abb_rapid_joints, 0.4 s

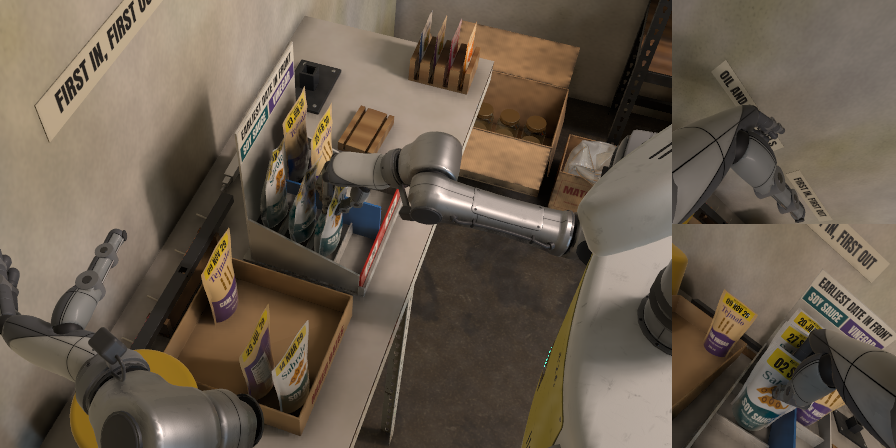R joints -12 28 -1 117 20 -46 10, 526 -414 163, 33 1 -95, 94 5 33, 0, tips 16 37 135, 26 54 136, 7 53 136, -11 52 131. L joints 39 39 -25 137 19 -68 143, 620 92 640, 43 -90 2, -88 -42 24, 104, tips 9 10 133, 25 -112 135, 7 -113 135, -11 -113 131. Torso joints 938. Base. Camera 199 435 1294, 21 -57 -79, -94 -35 0
T_ROB_R: MoveAbsJ [-11.8,28.3,-1.3,117.1,19.8,-46.4,10.0], vmax, fine, tool0;
T_ROB_R: g_MoveTo 0.0;
T_ROB_R: Set_thumb [16.3,37.5,135.1];
T_ROB_R: Set_index [25.7,54.2,135.7];
T_ROB_R: Set_middle [6.5,53.0,136.3];
T_ROB_R: Set_ring [-11.4,51.7,131.5];
T_ROB_L: MoveAbsJ [38.8,38.9,-24.8,137.3,18.8,-67.8,143.4], vmax, fine, tool0;
T_ROB_L: g_MoveTo 103.7;
T_ROB_L: Set_thumb [8.8,9.9,133.1];
T_ROB_L: Set_index [24.9,-112.5,134.8];
T_ROB_L: Set_middle [6.5,-112.5,135.3];
T_ROB_L: Set_ring [-11.4,-113.2,131.3];
Set_torso [938.4];
Set_base [0.0,0.0,0.0];

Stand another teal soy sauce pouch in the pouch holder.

T_ROB_R: MoveAbsJ [-11.6,28.4,-1.3,117.0,19.8,-46.5,10.0], vmax, fine, tool0;
T_ROB_R: g_MoveTo 11.3;
T_ROB_R: Set_thumb [15.7,33.1,134.2];
T_ROB_R: Set_index [25.3,65.2,135.9];
T_ROB_R: Set_middle [6.9,66.7,136.0];
T_ROB_R: Set_ring [-11.4,65.5,131.9];
Set_base [-0.1,-0.1,0.0];
